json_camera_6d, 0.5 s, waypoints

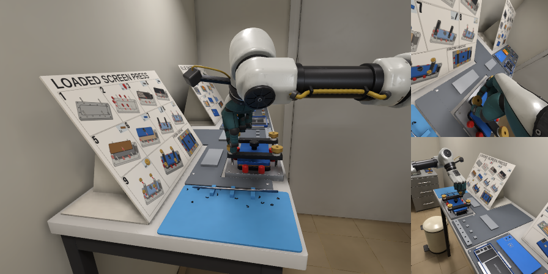R 64 21 515, 6 95 31, -9 -31 95, 12, tips 16 28 124, 15 65 126, 6 45 63, -10 43 56, -22 42 51. Base. Camera 240, -6 -95 -31
{"arm": {"position": [0.064, 0.021, 0.515], "rotation": [-0.994, 0.083, -0.068, -0.090, -0.306, 0.948], "gripper": 0.012, "thumb": [0.016, 0.028, 0.124], "index": [0.015, 0.065, 0.126], "middle": [0.006, 0.045, 0.063], "ring": [-0.010, 0.043, 0.056], "little": [-0.022, 0.042, 0.051]}, "base": [0.000, 0.000, 0.000]}

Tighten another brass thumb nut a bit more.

{"arm": {"position": [0.073, 0.006, 0.508], "rotation": [-0.902, 0.184, -0.391, -0.428, -0.256, 0.867], "gripper": 0.018, "thumb": [0.015, 0.024, 0.124], "index": [0.015, 0.070, 0.126], "middle": [0.006, 0.043, 0.072], "ring": [-0.010, 0.041, 0.062], "little": [-0.022, 0.040, 0.055]}, "base": [0.000, 0.000, 0.001]}
